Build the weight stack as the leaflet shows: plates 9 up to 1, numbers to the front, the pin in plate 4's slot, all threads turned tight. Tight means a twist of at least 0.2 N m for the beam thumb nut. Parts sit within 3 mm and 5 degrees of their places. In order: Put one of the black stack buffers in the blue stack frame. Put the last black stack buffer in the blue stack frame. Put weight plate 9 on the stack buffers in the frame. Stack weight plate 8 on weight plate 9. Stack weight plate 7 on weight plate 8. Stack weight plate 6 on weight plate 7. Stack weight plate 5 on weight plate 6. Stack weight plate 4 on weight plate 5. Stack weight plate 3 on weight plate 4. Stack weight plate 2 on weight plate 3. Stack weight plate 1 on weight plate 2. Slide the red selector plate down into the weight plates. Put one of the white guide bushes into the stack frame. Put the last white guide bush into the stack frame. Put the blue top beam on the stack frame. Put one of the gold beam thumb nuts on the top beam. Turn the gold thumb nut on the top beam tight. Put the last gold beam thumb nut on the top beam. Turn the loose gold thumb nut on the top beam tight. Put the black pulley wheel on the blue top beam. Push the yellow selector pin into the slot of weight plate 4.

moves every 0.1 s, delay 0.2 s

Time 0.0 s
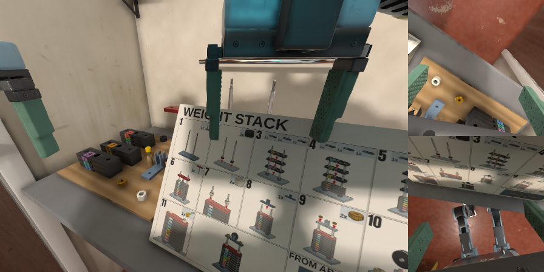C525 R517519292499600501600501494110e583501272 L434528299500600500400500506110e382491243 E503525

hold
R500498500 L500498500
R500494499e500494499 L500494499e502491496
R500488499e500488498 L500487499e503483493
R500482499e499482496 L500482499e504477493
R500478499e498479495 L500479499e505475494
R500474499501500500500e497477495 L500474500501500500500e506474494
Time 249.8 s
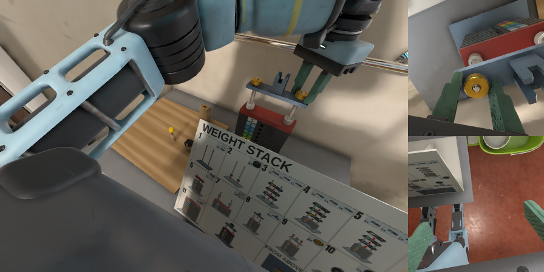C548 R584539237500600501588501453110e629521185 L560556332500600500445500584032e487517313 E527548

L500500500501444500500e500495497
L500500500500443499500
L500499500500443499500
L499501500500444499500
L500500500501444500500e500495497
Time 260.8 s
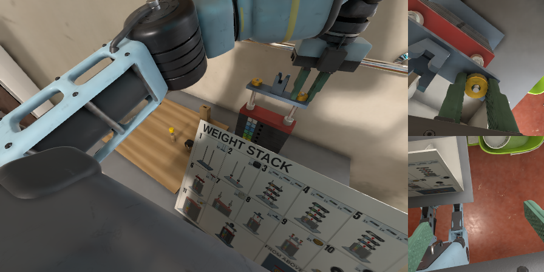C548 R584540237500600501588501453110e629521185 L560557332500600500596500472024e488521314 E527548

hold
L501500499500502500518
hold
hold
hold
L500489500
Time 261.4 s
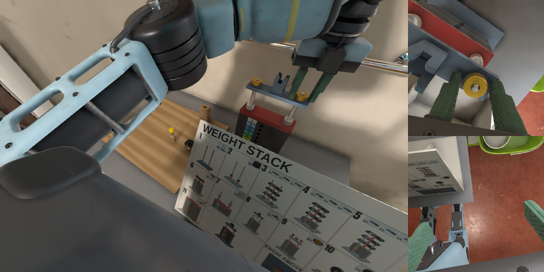C548 R584540237500600501588501453110e629521185 L560557332500600500595500469042e488521314 E527548

L500471500
L495460501
L485460502
L473469504e476479508
L461483508e457481520
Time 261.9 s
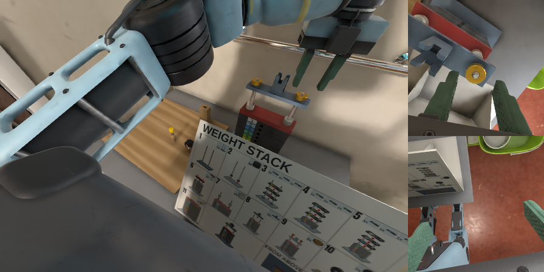C548 R584540237500600501588501453110e629521185 L557543333500600500595500469042e488514311 E527548

L453495509500499501500e447485524
L448508509499494501500e442494526
L447520509499487500500e439504526
L449531509499479500500e441512523
L452537508499473500500e445516518
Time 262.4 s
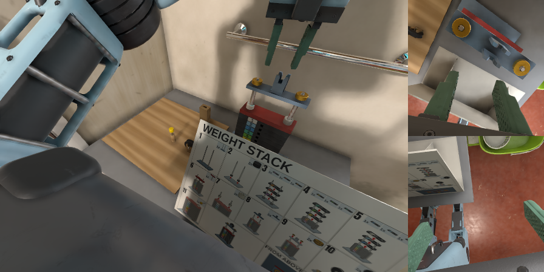C548 R584540237500600501588501453110e629521185 L536540337500600500597500475042e461508323 E527548

L455543508500469500500e450519514
L458545507500467500500e452518509
L461545506500466500500
L462546506499466500500
L463548507499467500500
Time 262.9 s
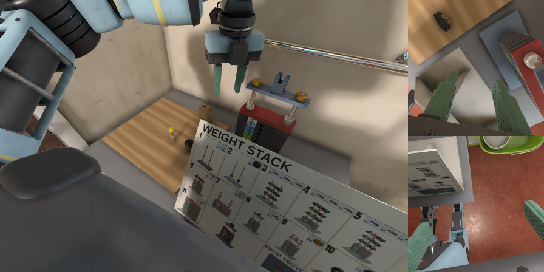C548 R584540237500600501588501453110e629521185 L509564341500600500594500535042e434518330 E527548

L464549507500469500500
L467550505500472500500
L471550504500476500500
L481543503500485500500
L490533502500494500500
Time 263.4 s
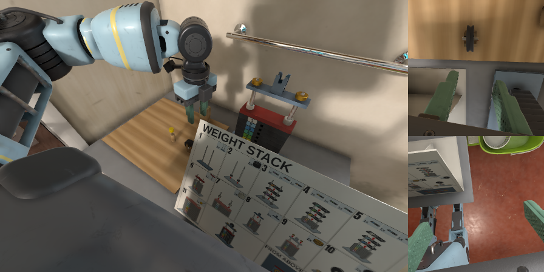C548 R584540237500600501588501453110e629521185 L492588345500600500565500576042e415531330 E527548

L496518501
L498506500
L500500500
hold
hold
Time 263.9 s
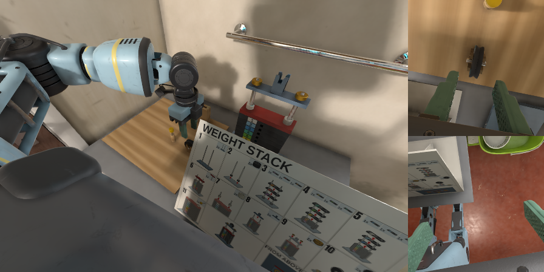C548 R584540237500600501588501453110e629521185 L488600345500600500557500582042e413535330 E527548

hold
L501515500500499500492
L501531500e503510502
L501537500500500500500e503511502
L500531500
L500519500
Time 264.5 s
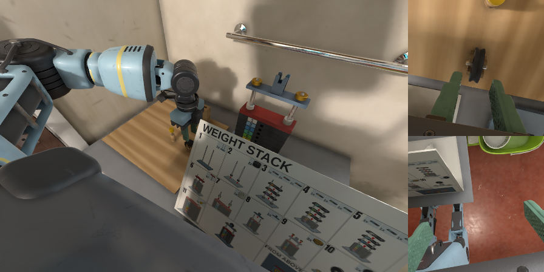C548 R584540237500600501588501453110e629521185 L488610345500600500557500582034e414539331 E527548

hold
hold
hold
hold
L500500500500500500466
hold
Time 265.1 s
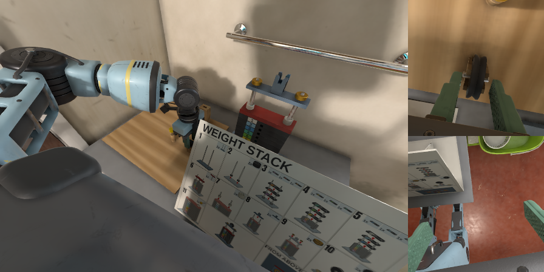C548 R584540237500600501588501453110e629521185 L488615345500600500557500582034e415541331 E527548

hold
hold
L500498499
L500489499
L500479500
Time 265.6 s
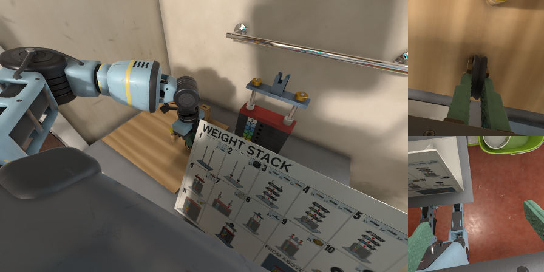C548 R584540237500600501588501453110e629521185 L488615345500600500557500582013e415541331 E527548

L500474500
L500472501
L505465503
L510458505e507480500
L515452507e514477501
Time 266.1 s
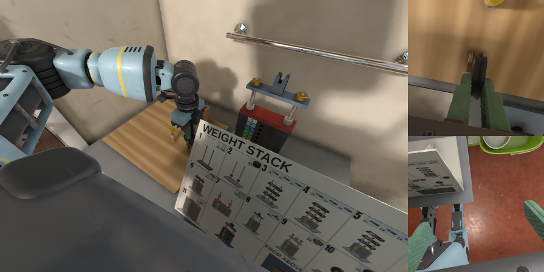C548 R584540237500600501588501453110e629521185 L489601346500600500557500582013e414536331 E527548

L519448508e518476501
L521445509500501500500e524477501
L521445510e524475499
L521446510500502500500
L522446510
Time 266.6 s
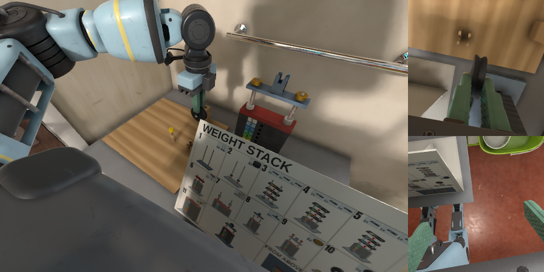C548 R584540237500600501588501453110e629521185 L499572350500600500558500582013e424523331 E527548

L525447509501501500500
L528449507501501500500e539476493
L534453502e545475489
L540458497501501500500e551477486
L546467491e554483483
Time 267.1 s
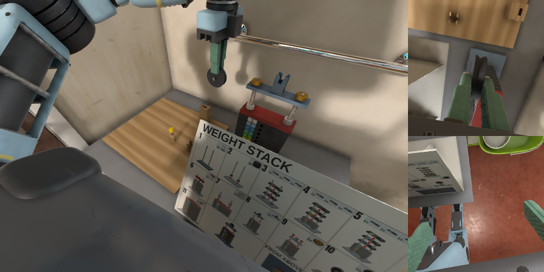C548 R584540237500600501588501453110e629521185 L516542353500600499560500580013e444510327 E527548

L550475486501501500500e556488479
L553487481e557495477
L552495479e554500475
L543500481e545501476
L531502485
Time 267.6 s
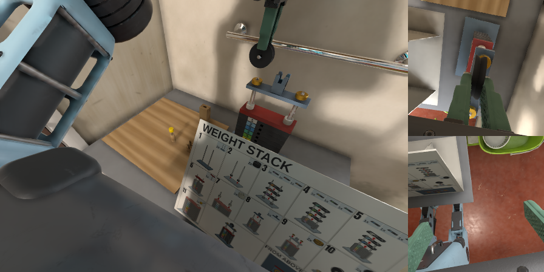C548 R584540237500600501588501453110e629521185 L540533345500600500561500579013e475505315 E527548

L516501492
hold
hold
hold
L500504500
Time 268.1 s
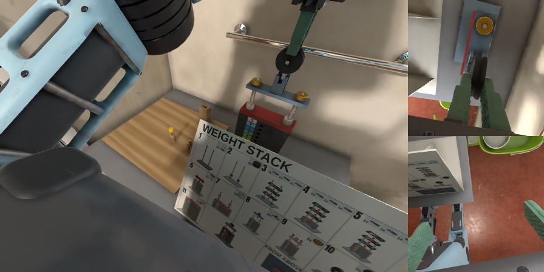C548 R584540237500600501588501453110e629521185 L548534341500600500561500579013e484506309 E527548

L500509499
L500511500
L500512500
L500513500
L500515500
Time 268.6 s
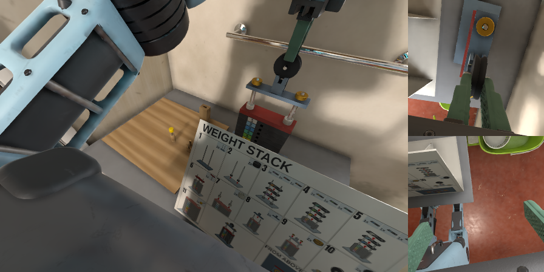C548 R584540237500600501588501453110e629521185 L548538341500600500561500579013e481507312 E527548

L500517500
L500517500
L500511500
hold
hold
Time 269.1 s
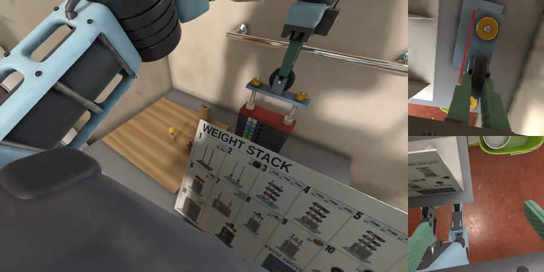C548 R584540237500600501588501453110e629521185 L548545341500600500561500579013e478511316 E527548

hold
L500503500500500500525
hold
L500502501
hold
hold
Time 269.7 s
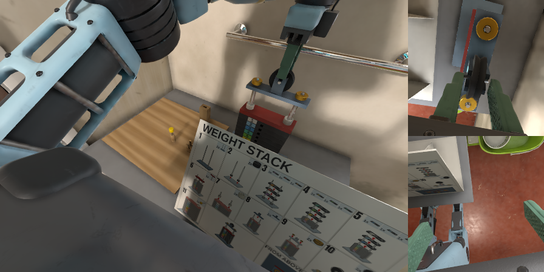C548 R584540237500600501588501453110e629521185 L548546341500600500561500579038e478511316 E527548

hold
L500491499
L500476499
L491473502501501500500e496485493
L474486505502504499500
L461497508504508496500
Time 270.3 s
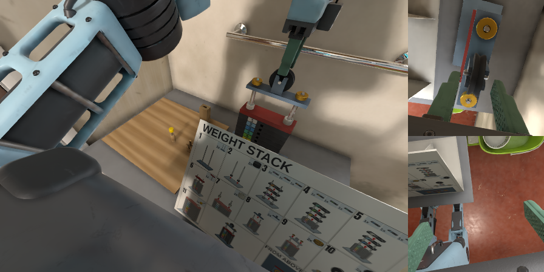C548 R584540237500600501588501453110e629521185 L547538341500600501561499579038e479507314 E527548

L455501510508513494500
L455502510510517493500e431500519
L456508509513520493500e430505514
L456515510515522493500e428514511
L456523511518525494500e427523507
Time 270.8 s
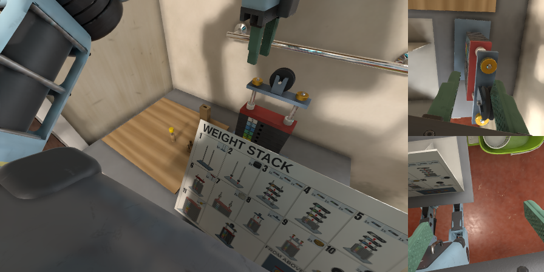C548 R584540237500600501588501453110e629521185 L527538346512598513576483563038e445506325 E527548

L457529511522527494500e427528501
L460533510524526495500e431533495
L463534509525525497500e434534488
L465537508527524499500
L467536508528523500500
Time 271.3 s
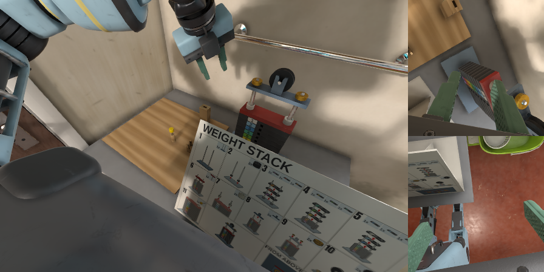C548 R584540237500600501588501453110e629521185 L502554353537582543590457504038e406522325 E527548

L467537508529521501500
L466538509530519502500
L468536507529516502500
L472533506525512502500
L475531506522509503500
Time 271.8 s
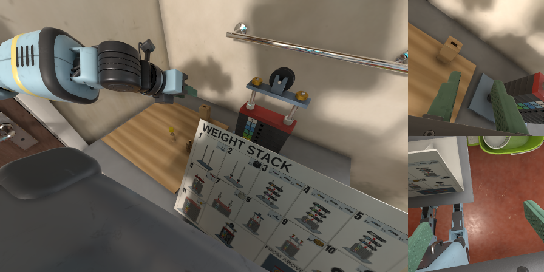C548 R584539237500600501588501453110e629521185 L484574357556554563582473450038e378541309 E527548

L479530505519507503500
L482528504516505502500
L483528504514504502500
L487528503510503501500
L492527501
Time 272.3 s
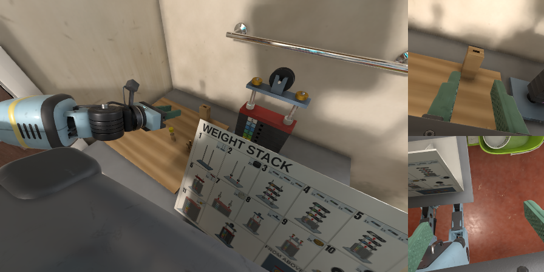C548 R584539237500600501588501453110e629521185 L473589359562535570576495436038e369547298 E527548

L496518501
L498507501501500501500
hold
L500500500500500500500
hold
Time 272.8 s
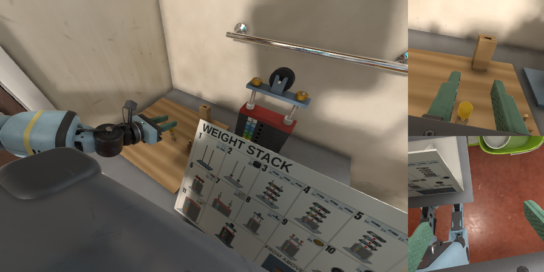C548 R584539237500600501588501453110e629521185 L470598360563531571575500434038e369549298 E527548

hold
L499511501
L498523502
L498527502
L500523501e508503511
L500514500
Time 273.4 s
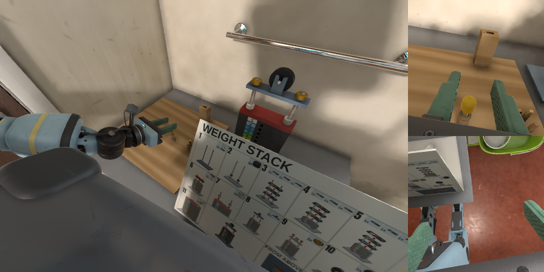C548 R584539237500600501588501453110e629521185 L469605361563531571575500434038e371551301 E527548

hold
L500501499
hold
L500500500500500500462
hold
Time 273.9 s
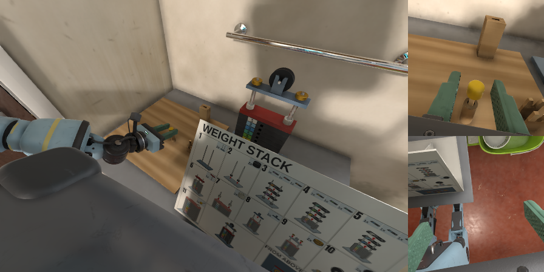C548 R584540237500600501588501453110e629521185 L469610361563531571575500434038e373551303 E527548

hold
hold
L500497500
L500487500
L500475500
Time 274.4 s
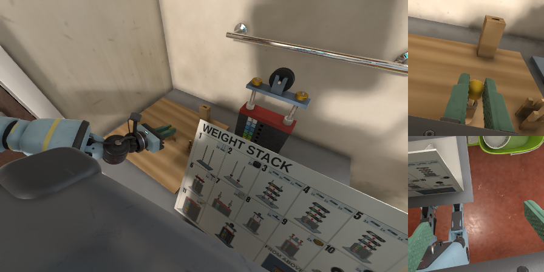C548 R584540237500600501588501453110e629521185 L469610361563531571575500434017e373551303 E527548

L500469500
L502469499501502501500
L513478494506510505500
L525488489512519509500
L530495487518525511500
